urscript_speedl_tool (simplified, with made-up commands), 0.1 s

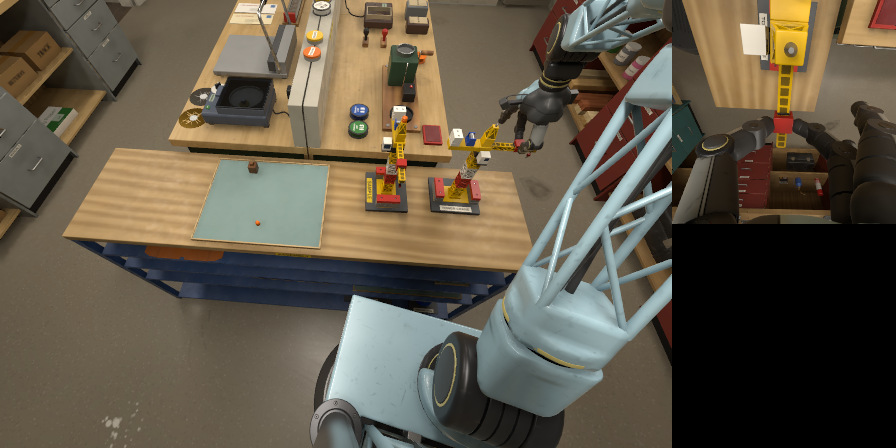R 524 591 600, 16 99 -1, 7 -1 100, 21, tips 0 -24 175, 30 96 176, 0 20 177, -30 97 176. Base. Camera 1698, 0 87 49, 100 0 0

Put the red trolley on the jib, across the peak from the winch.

speedl(in_tool([-0.006, 0.001, 0.005, -0.01, 0.37, 0.01]), a=5)
rq_move(245)
set_thumb([0.000, 0.000, 0.000])
set_index([0.000, 0.000, 0.000])
set_middle([0.000, 0.000, 0.000])
set_ring([0.000, 0.000, 0.000])
set_base([0.000, 0.000, 0.00])
